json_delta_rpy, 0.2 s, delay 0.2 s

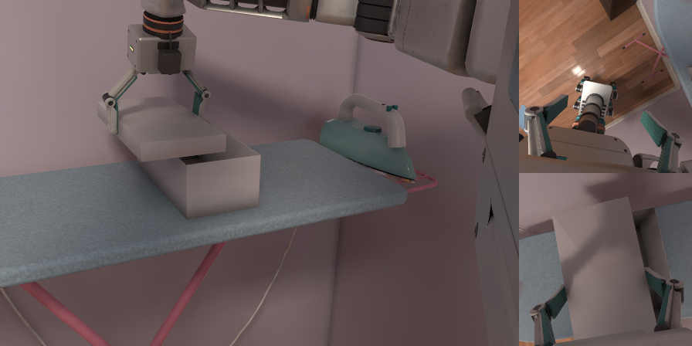R 617 -615 1003, 19 -19 -96, -70 -71 0, 141. L 339 -48 1271, 0 0 -100, 0 -100 0, 144. Camera 175 248 1281, 26 -90 -35, -96 -29 4

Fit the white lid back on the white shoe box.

{"right": {"position": {"x": 0.1, "y": 0.1, "z": 0.0}, "grip": 0.94}}
